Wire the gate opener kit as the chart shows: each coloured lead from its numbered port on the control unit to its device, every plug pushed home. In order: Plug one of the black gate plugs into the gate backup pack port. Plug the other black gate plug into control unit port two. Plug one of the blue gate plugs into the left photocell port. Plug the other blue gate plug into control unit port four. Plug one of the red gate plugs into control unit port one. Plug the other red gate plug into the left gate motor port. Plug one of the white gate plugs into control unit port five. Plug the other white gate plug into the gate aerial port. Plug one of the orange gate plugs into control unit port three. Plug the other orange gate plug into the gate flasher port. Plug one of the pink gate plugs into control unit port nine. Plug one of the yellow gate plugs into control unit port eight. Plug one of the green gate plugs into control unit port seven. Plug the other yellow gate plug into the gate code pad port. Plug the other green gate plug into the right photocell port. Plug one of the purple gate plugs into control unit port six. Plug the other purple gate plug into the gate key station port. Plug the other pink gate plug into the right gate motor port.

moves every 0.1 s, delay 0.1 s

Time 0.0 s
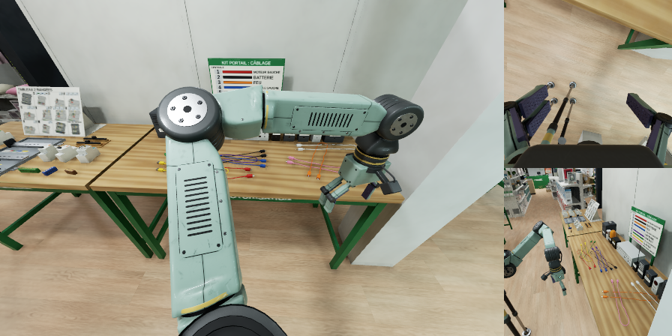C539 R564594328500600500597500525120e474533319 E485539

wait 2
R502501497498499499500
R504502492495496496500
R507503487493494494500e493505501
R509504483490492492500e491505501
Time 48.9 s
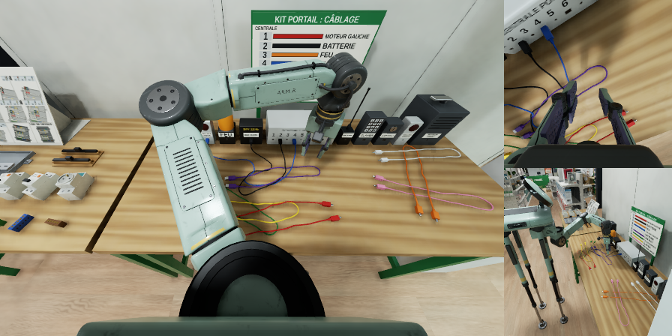C550 R552601343505600508581501442038e460550325 E500550

R510502453499521500500e502503502
R511505452499521500500e505504504
R510510454499521500500e507505505
R510516455499521500500
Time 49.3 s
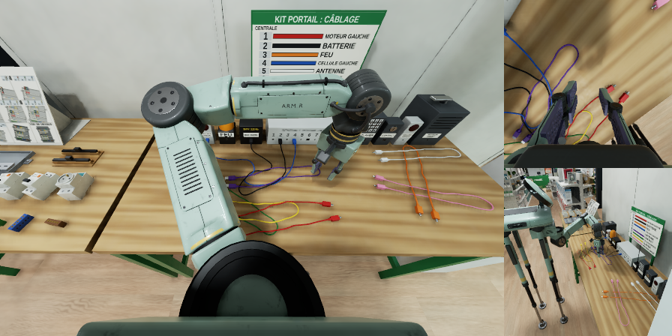C550 R555603325507600506562501422038e461551326 E500550

R509520459499521500500
R508523461499521500500
R507520467499520500500
R506516473499519500500
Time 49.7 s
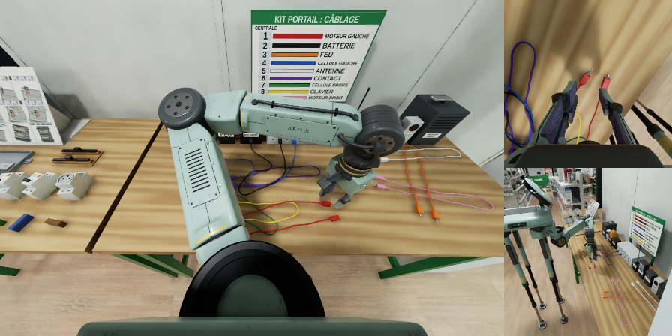C550 R559612308508600504535501406038e467557330 E500550

R504510481499516500500e508506505
R502506488499512500500
R501503493500507500500
R501502498500503500500
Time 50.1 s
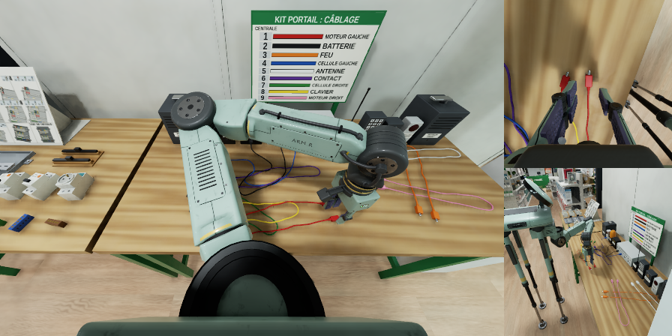C550 R560615302508600502518500402038e470559332 E500550

hold
hold
hold
hold
R500507500500500500485
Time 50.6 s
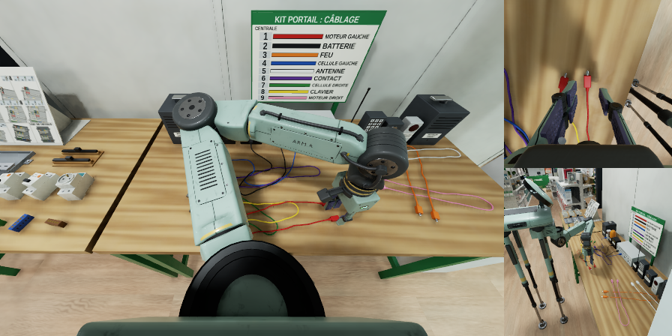C550 R560616302508600502517500401038e470559332 E500550

R500514500
R500518500
R500517500
R499512500
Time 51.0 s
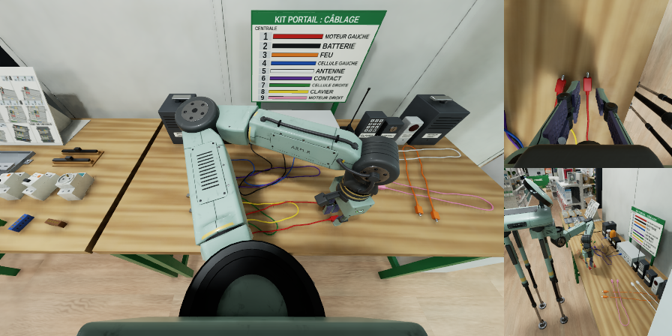C550 R560622302508600501517500401023e470563333 E500550

R499506500500500500477
R500503500
hold
hold
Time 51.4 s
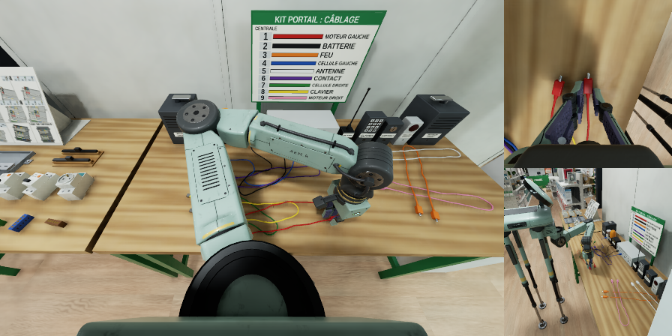C550 R560624302508600501517500401015e470563333 E500550

R500501500
hold
hold
R500492500
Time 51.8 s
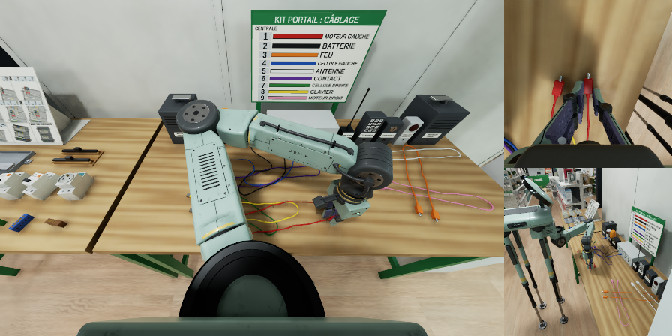C550 R560624302508600501517500401014e470564333 E500550

R500482501500499500500
R497472507500494500500e493484494
R492466514500488500500e486480490
R485465524500482500500e478484487
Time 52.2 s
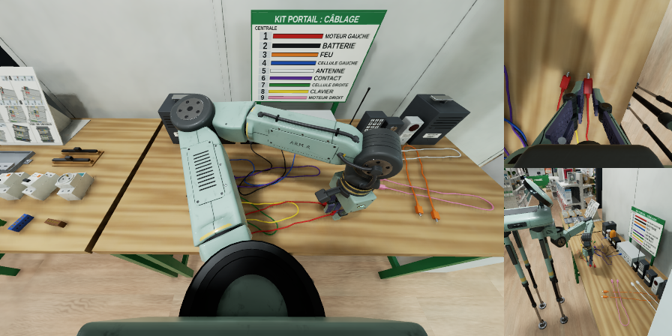C550 R558612305509600502526500403014e467557330 E500550

R480469533500479500500e473487484
R476475541500477500500e471489482
R474483544500476501500
R473491546500476501500
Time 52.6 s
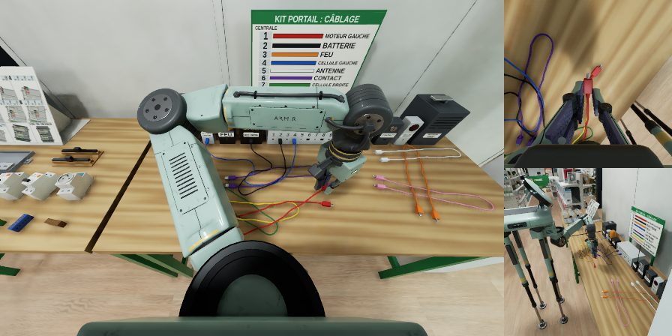C550 R547601324507600505559499420014e455553323 E500550

R473497546500476500500
R471500547501476500500e480499486
R472501546501477501500e485497488
R473504546501476501500e489498491
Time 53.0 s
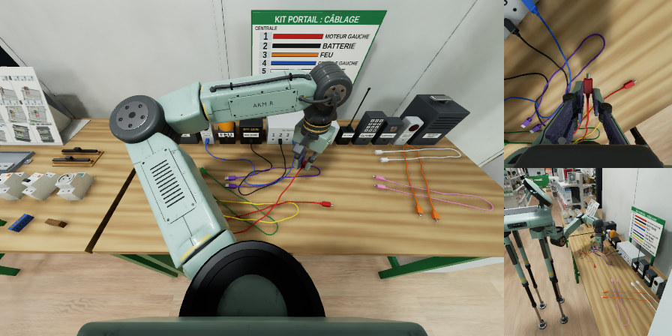C550 R537601342505600506581499442014e446554318 E500550

R473509545501476500500e492502494
R475516543501477500500e494505497
R476523542501477500500e496507499
R481525538501478500500
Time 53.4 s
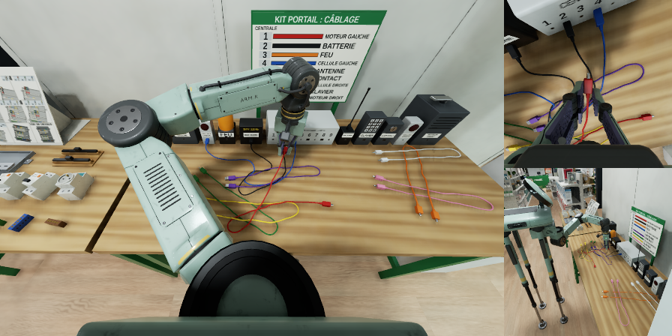C550 R526607361503600508596499473014e443556316 E500550

R485524533501480501500
R492520526501485501500
R498515521501489500500
R501509514
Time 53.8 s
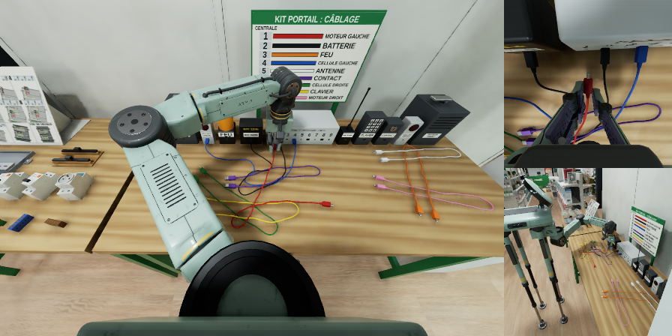C550 R521616373500600508600500498014e445559319 E500550

R501505508
hold
hold
R500500500
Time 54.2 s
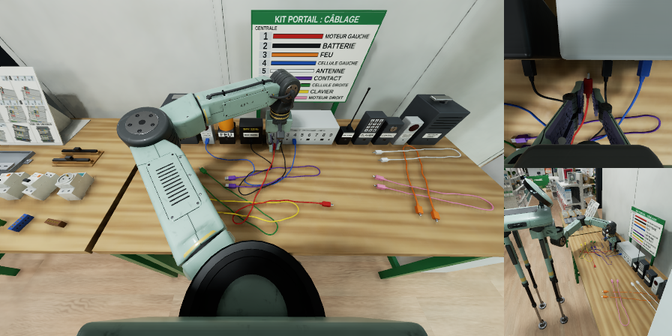C550 R522617375500600509600500499014e446560320 E500550

hold
hold
R500500505
R500500510
R500500511e506498504
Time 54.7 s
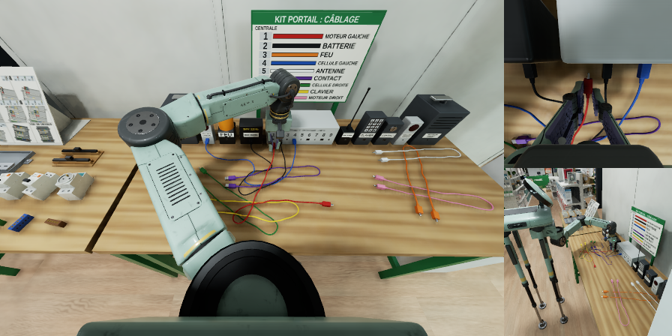C550 R522617378500600508600500499014e447561321 E500550

R500500510
R500499508
R500500507
R501500508
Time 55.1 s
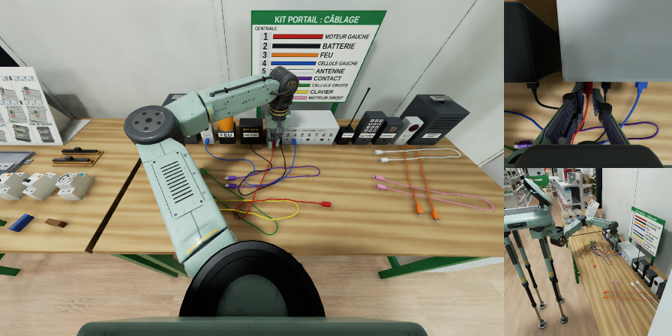C550 R522617381500600508600500498014e449561322 E500550

R500500510
R500500510
R500500510
hold
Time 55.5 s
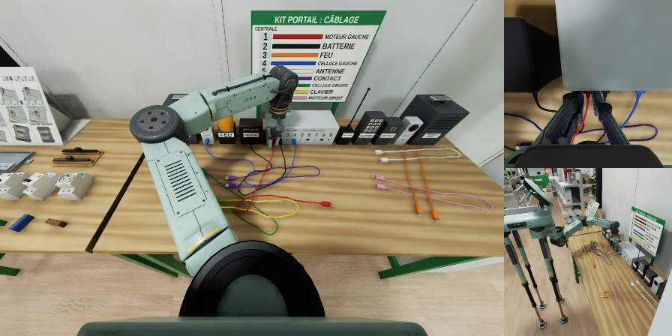C550 R522617383500600507600500498014e450561323 E500550

R500500504
R500500503
R500500501
R500500500
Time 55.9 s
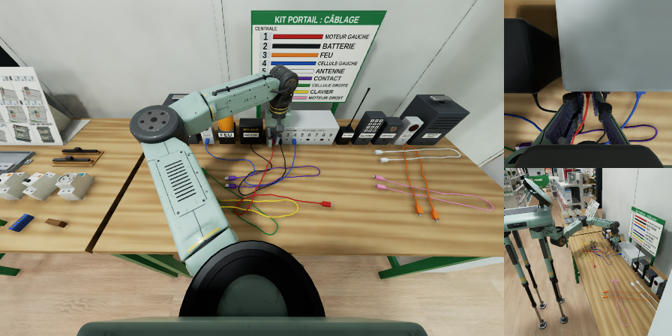C550 R522617382500600508600500499014e450561323 E500550

R500500499
R500500499
hold
hold
R500500499500500500510
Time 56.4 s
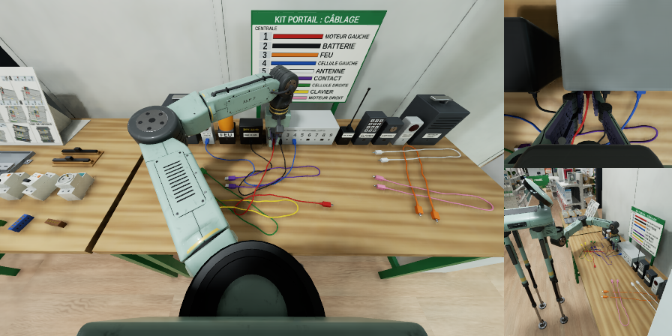C550 R522617382500600509600500499014e449561322 E500550

R500500499500500500505
hold
hold
R501494499
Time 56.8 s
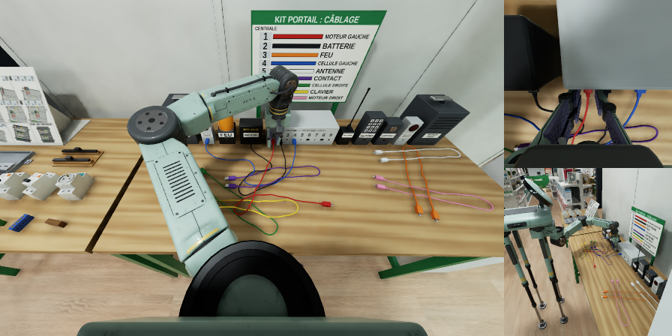C550 R522617382500600509600500499024e449561322 E500550

R501484498e501490498
R502473494500503500500e501484496
R504464487500510500500e499483494
R511467476501518500519e496486493
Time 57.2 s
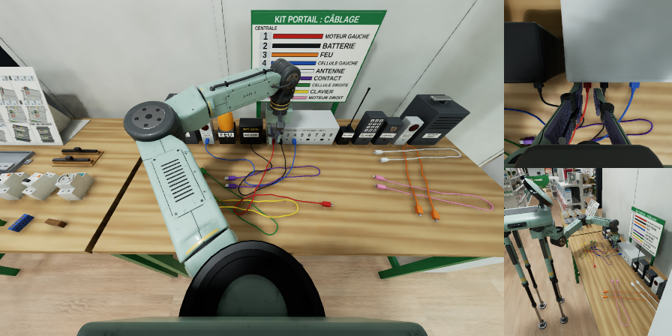C550 R522607379501600509600500492019e449555321 E500550

R519479464502525500500e494492493
R523491456502528499500e494499495
R525497453501529499500e495503497
R526499454501529499500e498504500
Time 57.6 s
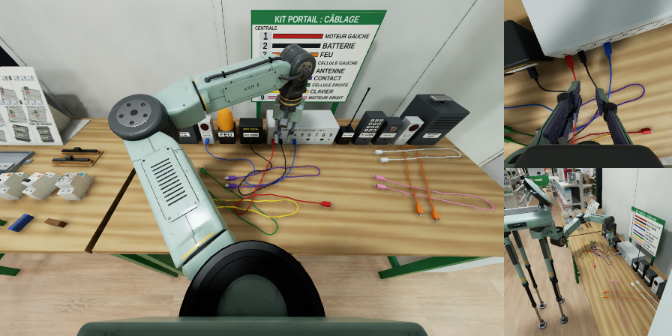C550 R530601364505599511591500459034e447554318 E500550

R526501454501529499500e500508503
R526502453501529498500e502508504
R526505453500529498500e504509506
R525509454500530498500e508512509
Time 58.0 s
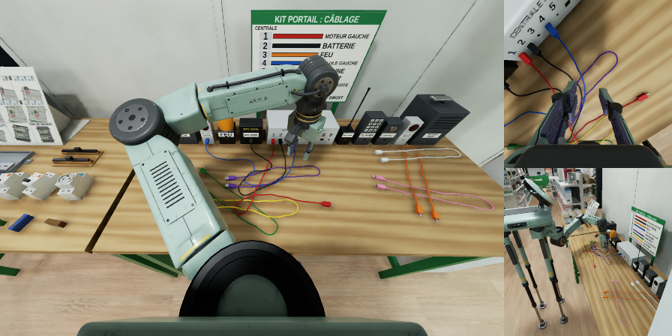C550 R542601342512599510562501422038e447556320 E500550

R525516456500530498500e510515511
R522521461500528498500
R520523465500528498500
R517520470500528498500
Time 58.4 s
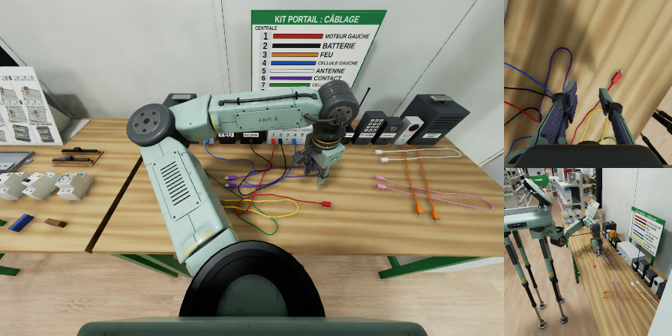C550 R551608326517598505528500404038e452564325 E500550

R513515477499526498500
R509510483499522498500
R506506489500517498500e504509503
R503502494500510499500
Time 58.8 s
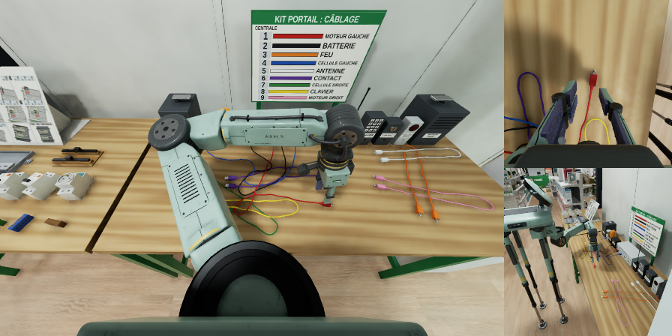C550 R556614317520598499493500400038e455570327 E500550

hold
R501500500
hold
R500500500
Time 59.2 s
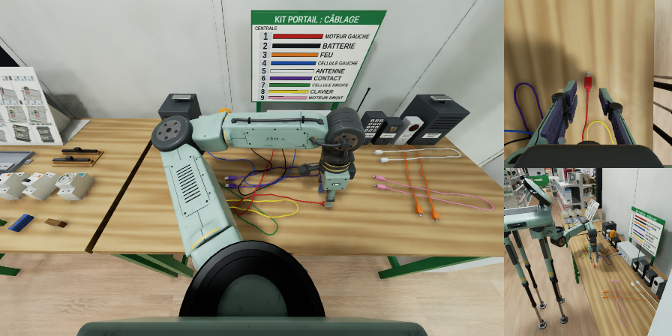C550 R557615316521598497487500401038e455571328 E500550

hold
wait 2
R500508500500501500485
R500516500500502500500
R500519500
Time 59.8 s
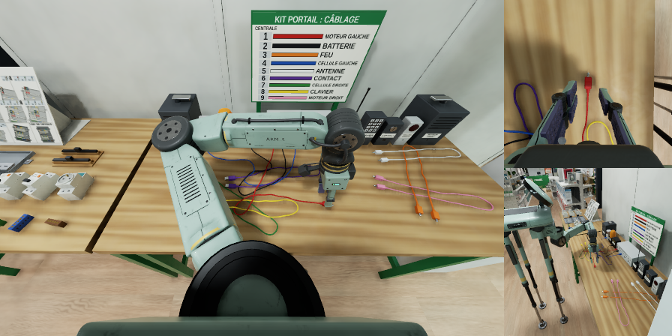C550 R556617316520598497486500401034e455573328 E500550

R499517500500501500500
R499512499
R500508500500501500477
R500504500
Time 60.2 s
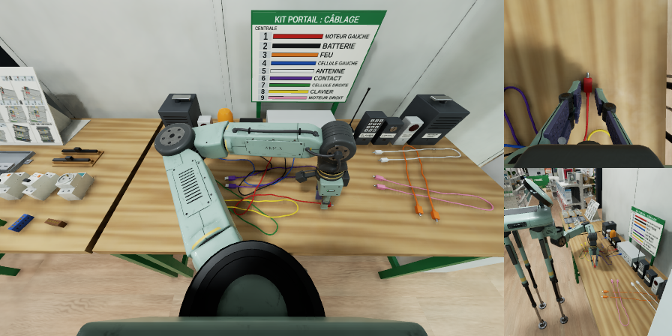C550 R556624316520598496484500401020e455576328 E500550

hold
hold
hold
hold
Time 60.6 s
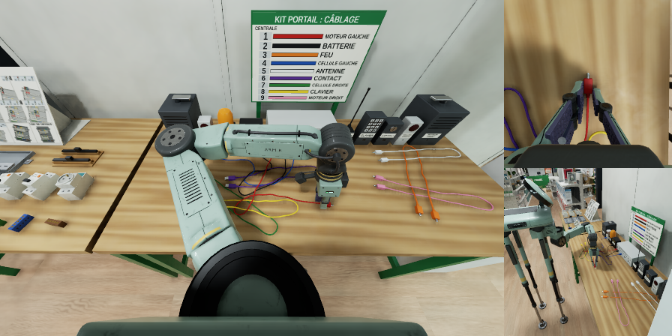C550 R556624316521598496484500401014e455576327 E500550

R500492500
R499482500500499500500e500486499
R493471503500495500500e493481495
R485465506500491500500
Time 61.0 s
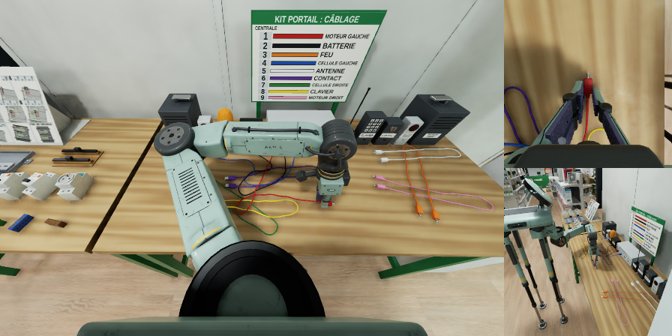C550 R556619316521598497486500401014e454572327 E500550

R474465510500488500500
R465469514500485500500
R458476517499484500500
R454483518499483501500e463497468
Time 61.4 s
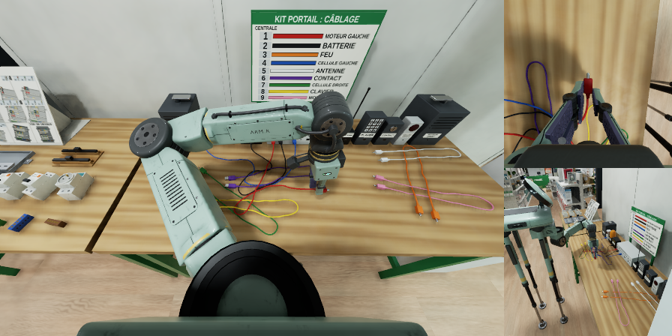C550 R544604321521598501505500400014e441568317 E500550

R452491519500483501500e463499464
R452497519500484501500
R451499519500483501500
R452500519500483501500
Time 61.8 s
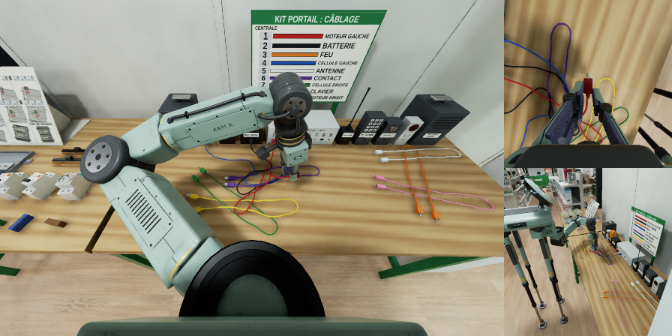C550 R523601329520598506529500404014e426570302 E500550

R451500519500483500500e476506463
R452500519500484500500
R452500519500484501500
R451501520500483501500
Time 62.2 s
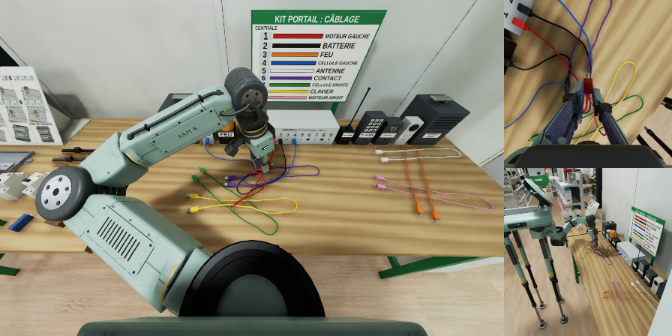C550 R503601337519598510552499414014e417573287 E500550

R451501520500483501500e488504473
R453500519501484501500e491501476
R452500519501484501500e493498478
R452500519500484501500
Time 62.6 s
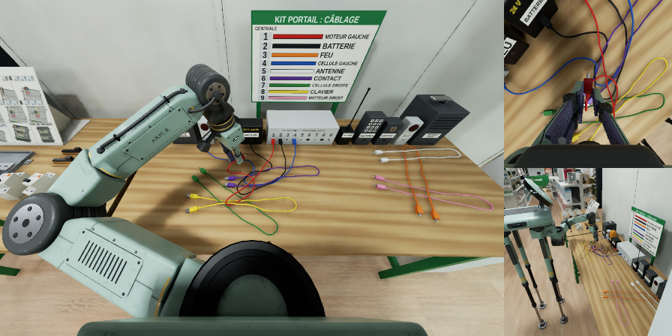C550 R479601347515598515573500432014e412575276 E500550

R452500519500483501500
R453500519500483501500
R453500519501483500500e498496490
R453501519501484500500
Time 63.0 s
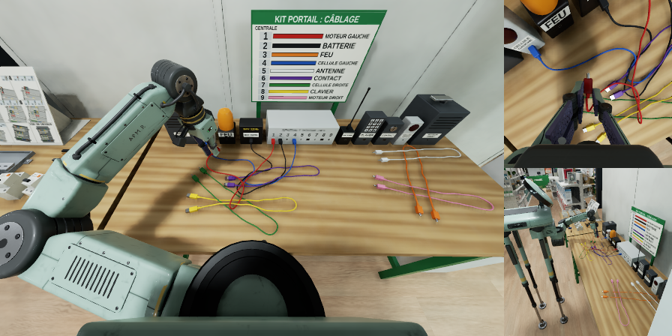C550 R458601355511598518588499452014e411575271 E500550

R452503520501484501500
R454508519500484501500
R455515519500483501500e500501500
R459521518501483501500e500505501
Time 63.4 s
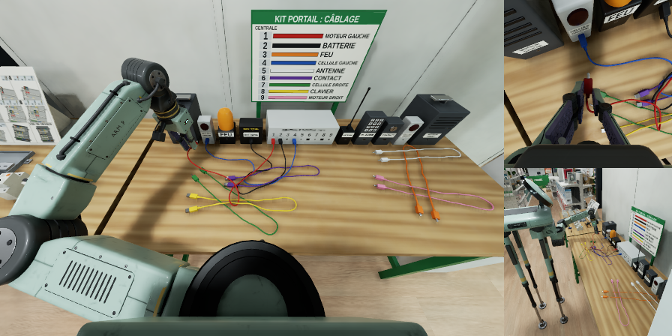C550 R438604363506598519597499475014e411575270 E500550

R464525519501484501500e501507505
R473525521501486501500
R484521521501489501500
R494514518501492501500
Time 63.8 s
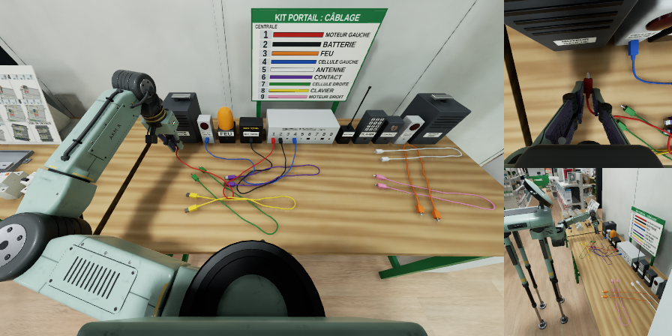C550 R426612370502598520600500494014e411577273 E500550

R499510513
R501505509500499500500
R501502505
hold
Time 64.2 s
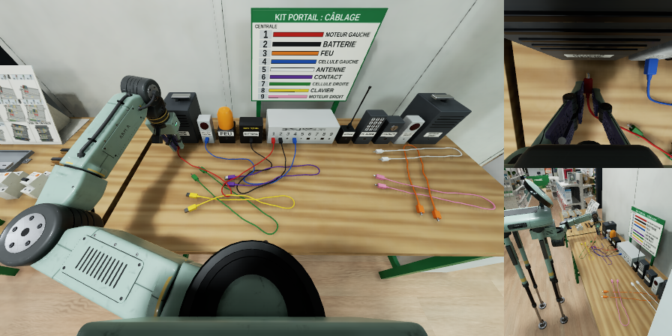C550 R425616375500598520600500499014e412578276 E500550

R500500500
hold
hold
hold
R500500505
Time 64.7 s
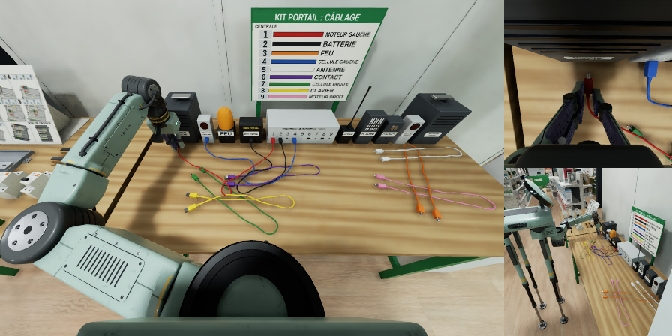C550 R425616376500598521600500499014e412579276 E500550

R500501510
R500501511
R500500510
R500499508
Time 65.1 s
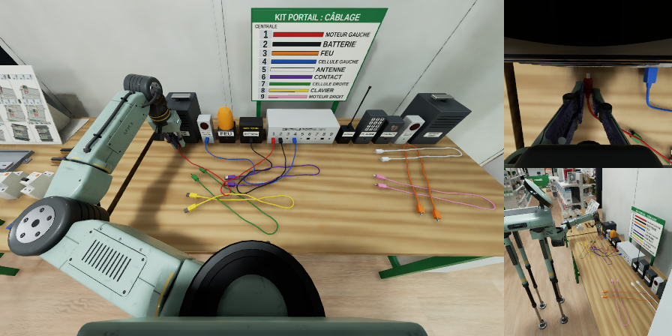C550 R425616379500598520600500499014e414578280 E500550

R500500507
R500500508
R500500510
R500501510
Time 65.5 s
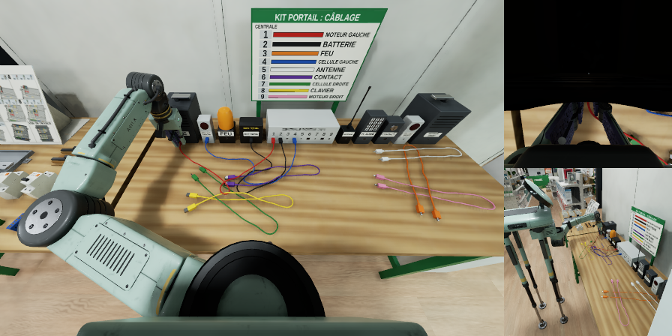C550 R425616382500598519600500499014e415578284 E500550

R500501510
hold
R499501505
R499501503
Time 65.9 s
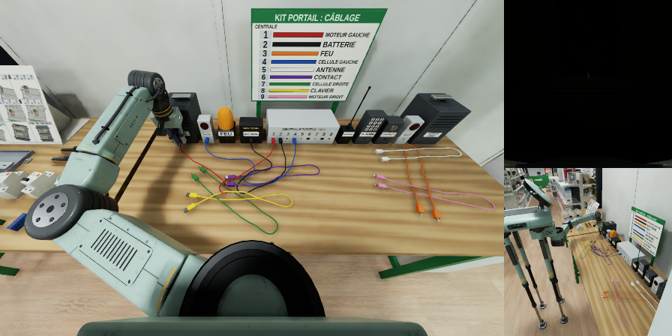C550 R425616384500598519600500499014e415578285 E500550

R500501501
R500501500
R500500499
hold
